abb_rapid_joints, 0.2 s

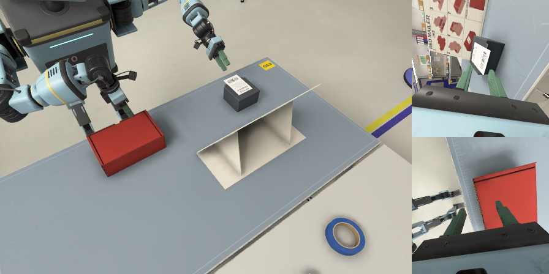R joints 113 9 -76 87 90 -92 -11, 486 52 140, 0 21 -98, 100 -1 -1, 67. L joints 107 109 -98 120 38 -15 -41, 466 542 114, 91 0 -42, -42 1 -91, 36. Torso joints 423. Base. Camera 1236 -95 879, -50 34 -80, 56 83 0
T_ROB_R: MoveAbsJ [113.0,9.2,-75.9,87.2,90.2,-91.9,-11.4], vmax, fine, tool0;
T_ROB_R: g_MoveTo 67.1;
T_ROB_L: MoveAbsJ [107.3,108.5,-98.3,120.2,38.5,-15.2,-40.6], vmax, fine, tool0;
T_ROB_L: g_MoveTo 36.0;
Set_torso [422.7];
Set_base [0.0,0.0,0.0];

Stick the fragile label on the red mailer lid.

T_ROB_L: MoveAbsJ [113.4,104.9,-105.4,117.8,31.0,-16.4,-34.3], vmax, fine, tool0;
Set_base [0.0,-0.1,0.0];
